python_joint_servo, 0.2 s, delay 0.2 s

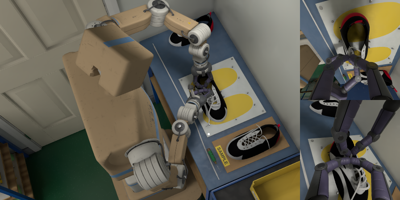R joints 10 -1 -59 84 11 -35 71, 389 99 94, 62 56 -55, 79 -48 39, 0, tips 0 -6 131, 0 6 132. L joints 69 20 -84 82 -74 -11 -42, 390 112 116, -2 -25 -97, 99 -15 2, 0, tips 0 8 147, 0 -8 148. Torso joints 620. Base. Camera 51 -580 1660, 5 43 -90, 92 -37 -12
right.servo_j([0.177, -0.011, -1.024, 1.474, 0.187, -0.615, 1.242])
right.gripper.move(0.000)
right.move_thumb(0.000, -0.006, 0.131)
right.move_index(0.000, 0.006, 0.132)
left.servo_j([1.208, 0.352, -1.467, 1.435, -1.283, -0.192, -0.726])
left.gripper.move(0.000)
left.move_thumb(0.000, 0.008, 0.147)
left.move_index(0.000, -0.008, 0.148)
torso.move(0.620)
base.move(0.000, 0.000, 0.000)

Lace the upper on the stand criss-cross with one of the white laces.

right.servo_j([0.177, -0.011, -1.025, 1.474, 0.190, -0.615, 1.241])
right.move_thumb(0.000, 0.001, 0.126)
right.move_index(0.000, -0.004, 0.125)
left.gripper.move(0.003)
left.move_thumb(0.000, 0.013, 0.146)
left.move_index(0.000, -0.012, 0.147)
